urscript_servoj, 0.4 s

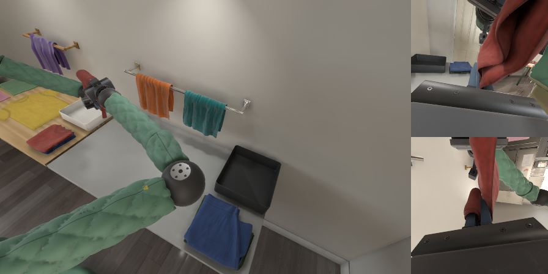R joints 99 39 -96 110 58 -2 25, 793 100 524, 35 93 -9, -92 32 -22, 6. L joints 108 37 -132 91 -147 -72 56, 781 70 395, -35 -93 9, -94 35 0, 4. Torso joints 738. Base. Camera 288 -693 1011, 66 26 -70, 45 -89 9
servoj([1.7271, 0.6800, -1.6830, 1.9271, 1.0204, -0.0350, 0.4319]) # right
rq_move(240) # right
servoj([1.8907, 0.6455, -2.3001, 1.5937, -2.5653, -1.2522, 0.9778]) # left
rq_move(245) # left
set_torso([0.738])
set_base([0.000, 0.000, 0.0000])

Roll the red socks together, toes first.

servoj([1.7527, 0.6773, -1.7125, 1.9226, 1.1383, -0.0134, 0.5483]) # right
rq_move(246) # right
servoj([1.8959, 0.6470, -2.2994, 1.5941, -2.5658, -1.2545, 0.9838]) # left
rq_move(255) # left
set_base([0.000, 0.000, -0.0002])
